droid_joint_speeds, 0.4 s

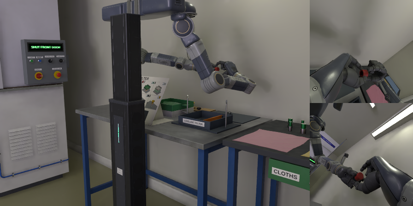R joints 55 30 -58 60 146 -92 -102, 472 -144 1171, 18 98 -13, 3 13 99, 23, tips 15 21 124, 15 74 125, 6 44 74, -10 40 66, -22 39 60. L joints 33 62 -103 91 25 0 117, 476 -125 1171, -20 -95 -24, -98 21 0, 9, tips 15 -30 124, 15 -64 126, 7 -45 63, -10 -42 56, -22 -42 51. Torso joints 773. Base. Camera -994 -1153 1270, 67 72 -17, 73 -68 -1

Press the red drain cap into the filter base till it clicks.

[0.00, 0.00, 0.00, 0.00, 0.00, 0.00, 0.00, 0.83, 0.001, 0.010, 0.001, 0.001, -0.014, 0.000, 0.000, 0.000, 0.000, 0.000, 0.000, 0.000, 0.000, 0.000, 0.000, 0.00, 0.00, 0.00, 0.00, 0.00, 0.00, 0.00, 1.00, 0.000, 0.000, 0.000, 0.000, 0.000, 0.000, 0.000, 0.000, 0.000, 0.000, 0.000, 0.000, 0.000, 0.000, 0.000, 0.000, 0.000, 0.000, 0.000]
